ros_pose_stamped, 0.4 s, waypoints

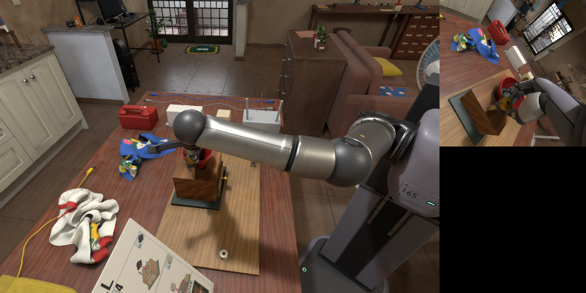R 433 -491 1060, -1 0 -100, -65 -76 1, 8, tips 2 31 102, 26 51 105, 5 53 105, -9 36 47. Base. Camera 713 -105 1501, -54 -54 -65, -70 72 -1
pose: {position: {x: 0.4333, y: -0.4911, z: 1.0598}, orientation: {x: 0.938, y: -0.348, z: -0.004, w: 0.003}}
gripper: {position: 0.0082}
thumb: {thumb_x: 0.0019, thumb_y: 0.0308, thumb_z: 0.1016}
index: {index_x: 0.0259, index_y: 0.0506, index_z: 0.1053}
middle: {middle_x: 0.0046, middle_y: 0.0525, middle_z: 0.1047}
ring: {ring_x: -0.0085, ring_y: 0.0360, ring_z: 0.0470}
base: {forward: 0.0000, left: 0.0000, turn_left: 0.000}

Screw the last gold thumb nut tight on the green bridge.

pose: {position: {x: 0.4342, y: -0.4925, z: 1.0591}, orientation: {x: 0.936, y: -0.352, z: -0.005, w: 0.001}}
gripper: {position: 0.0005}
thumb: {thumb_x: 0.0133, thumb_y: 0.0429, thumb_z: 0.0987}
index: {index_x: 0.0189, index_y: 0.0417, index_z: 0.1024}
middle: {middle_x: 0.0048, middle_y: 0.0439, middle_z: 0.1013}
ring: {ring_x: -0.0085, ring_y: 0.0350, ring_z: 0.0482}
base: {forward: 0.0000, left: -0.0001, turn_left: 0.000}
